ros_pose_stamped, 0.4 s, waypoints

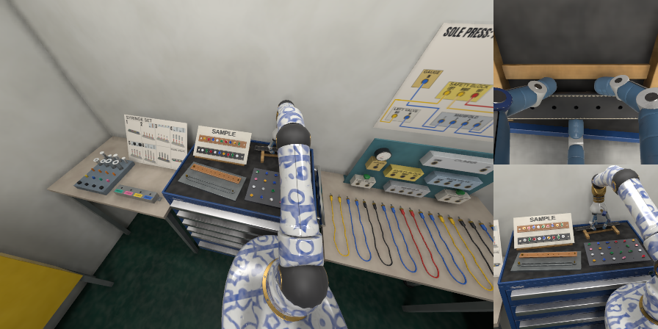R 653 -149 981, 1 -1 -100, 73 69 0, 48, tips 0 -31 146, 27 15 146, -29 17 147. Base. Camera 18 138 1605, 66 -11 -74, -17 -99 0
pose: {position: {x: 0.6533, y: -0.1495, z: 0.9809}, orientation: {x: 0.395, y: 0.919, z: -0.003, w: 0.004}}
gripper: {position: 0.0482}
thumb: {thumb_x: 0.0000, thumb_y: -0.0314, thumb_z: 0.1465}
index: {index_x: 0.0272, index_y: 0.0150, index_z: 0.1462}
middle: {middle_x: -0.0291, middle_y: 0.0171, middle_z: 0.1466}
base: {forward: 0.0000, left: 0.0000, turn_left: 0.000}

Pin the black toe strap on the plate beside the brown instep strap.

pose: {position: {x: 0.6533, y: -0.1495, z: 0.9869}, orientation: {x: 0.395, y: 0.919, z: -0.003, w: 0.004}}
gripper: {position: 0.0309}
thumb: {thumb_x: 0.0000, thumb_y: -0.0273, thumb_z: 0.1449}
index: {index_x: 0.0209, index_y: 0.0123, index_z: 0.1441}
middle: {middle_x: -0.0213, middle_y: 0.0122, middle_z: 0.1441}
base: {forward: 0.0002, left: -0.0004, turn_left: 0.001}
